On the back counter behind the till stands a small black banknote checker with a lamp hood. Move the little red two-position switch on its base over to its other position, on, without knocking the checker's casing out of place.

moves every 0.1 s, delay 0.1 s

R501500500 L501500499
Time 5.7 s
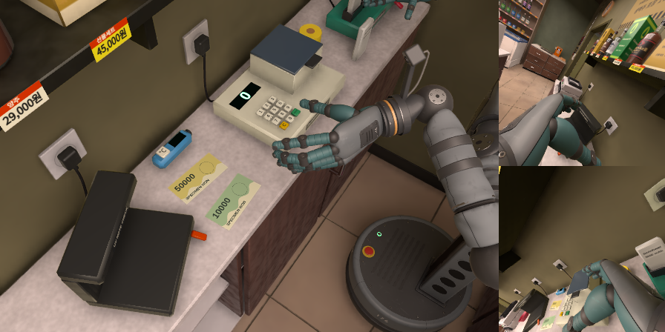C556 R586668481434516427426501567096t515488623i521606624m504606625r487607622l472604602e701675502 L519638362412530537542513590096t515512623i521394624m504394625r487393622l472396602e592649308

hold
Li501500500r500511501l500502501
Li502500500m501500500r500542494l502524507
Lm502500500r502564467l506554496
Li502500500r503552448l507562468
Lr502524454l504539454
Lr501504475l502513462
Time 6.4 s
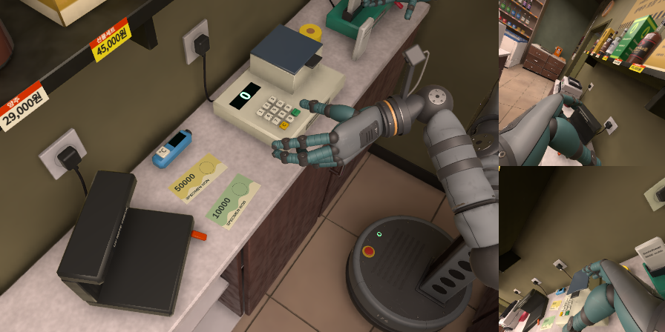C556 R586668481434516427426501567096t515488623i521606624m504606625r487607622l472604602e701675502 L519638362412530537542513590096t515512623i523395624m506394625r489456592l477449599e592649308

Ll500499483
Li500502501r500500496l501500495
L499502499498500499500t500494501i500509501m500506500l501500498
L496507499496499498500t500489501i500514501m500512500
L491515498493499496500t500488501i500512500m500512500l500500499
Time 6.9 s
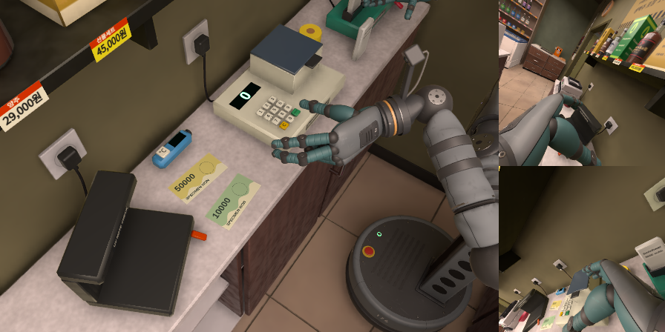C556 R586668481434516427426501567096t515488623i521606624m504606625r487607622l472604602e701675502 L519639362412531536542513590096t515511623i524398625m506395625r490460566l479461561e592649308

L486523496489499494500t500487500i500510499m500512500
L483527496486498492500t500487500i500511500m500512500
L482529496485498492500t500487500i500512500m500512500
L481530496485498492500t500489500i500506500m500512500
L482530496485498491500t500496500i500505500m500505500
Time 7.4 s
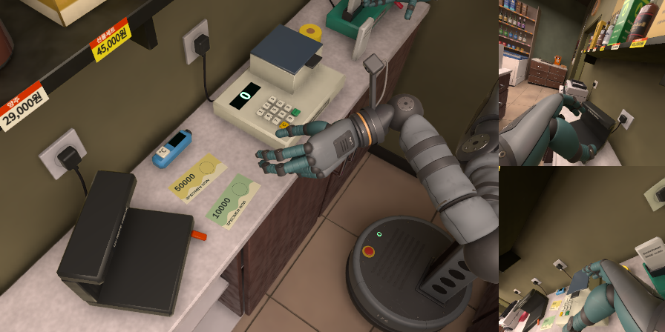C556 R586668482434516427426501567096t515488623i521606624m504606625r487607622l472604602e701675502 L510652360416548525542528586059t515491624i524418625m506415625r490460566l479461560e589646310

L482530496485497491500t500497500m501504500
L483531497485497492500
L483532497485498492500t501488498i499506499m500507498r500500498l500500498
L483532497485498491500t500499500i500501500m500501500r500500501l501500500
L484532497485498491500t500491499i500504499m500505499r500500499l500500499
